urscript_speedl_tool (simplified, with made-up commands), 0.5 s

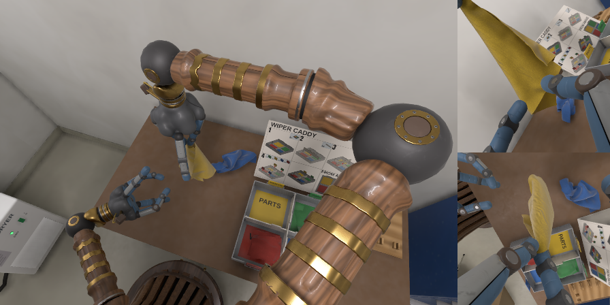R -127 612 374, 0 100 0, 99 0 11, 0, tips 0 -4 181, 115 0 177, -1 11 184, -115 0 177. L -231 802 306, 87 0 49, 49 0 -87, 33, tips 0 27 179, 144 0 160, 0 -26 179, -145 0 159. Base. Camera 1090, 0 88 48, 100 0 0

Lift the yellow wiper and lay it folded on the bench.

right: speedl(in_tool([0.006, 0.004, 0.000, 0.00, 0.01, 0.13]), a=5)
right: rq_move(255)
right: set_thumb([0.000, 0.000, 0.000])
right: set_index([0.000, 0.000, 0.000])
right: set_middle([0.000, 0.000, 0.000])
right: set_ring([0.000, 0.000, 0.000])
left: speedl(in_tool([0.002, 0.011, 0.006, 0.08, 0.00, 0.00]), a=5)
left: rq_move(211)
left: set_thumb([0.000, 0.000, 0.000])
left: set_index([0.000, 0.000, 0.000])
left: set_middle([0.000, 0.000, 0.000])
left: set_ring([0.000, 0.000, 0.000])
set_base([0.000, 0.000, 0.000])
